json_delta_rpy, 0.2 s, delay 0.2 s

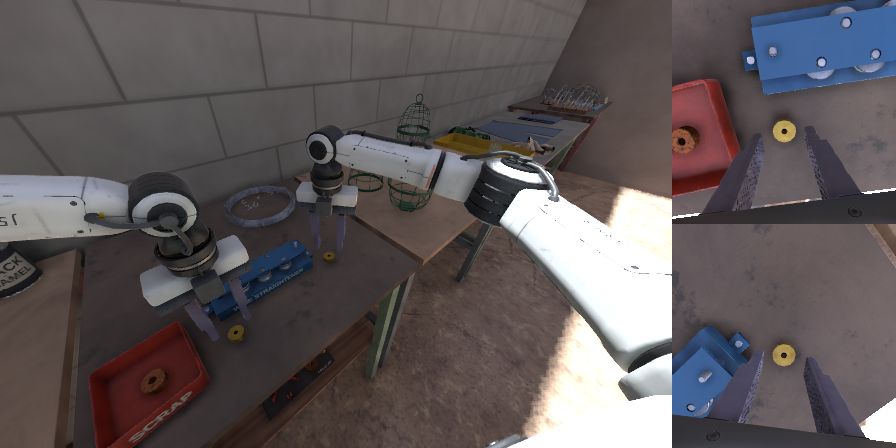R 563 -152 908, 0 0 -100, -49 -87 0, 48. L 424 87 909, 0 0 -100, 36 -93 0, 48. Base. Camera 152 -28 1308, 75 -26 -61, -33 -94 0

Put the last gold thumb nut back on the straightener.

{"right": {"position": {"x": -0.1, "y": 0.2, "z": -15.2}}, "left": {"position": {"x": 0.7, "y": -1.3, "z": -15.3}}}
